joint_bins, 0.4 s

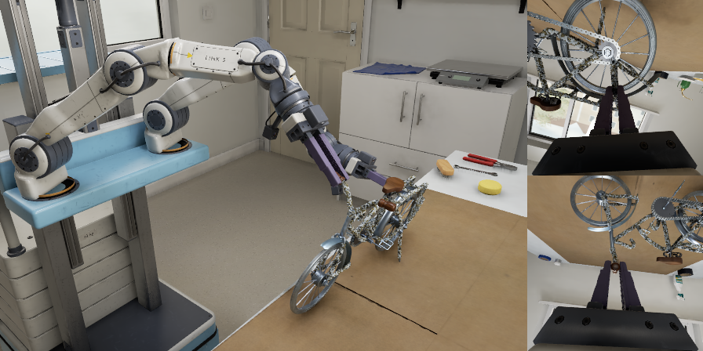R joints -28 47 49 -31 49 43, 942 60 278, 70 -7 -71, 5 100 -5, 15. L joints 19 51 95 -31 -47 41, 961 324 151, 97 -6 -22, -3 92 -39, 8. Torso joints 607. Camera 1322 -588 623, -60 69 -42, 76 65 -2

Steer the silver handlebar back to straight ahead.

128 129 125 129 130 125 205 128 128 128 129 128 131 140 128
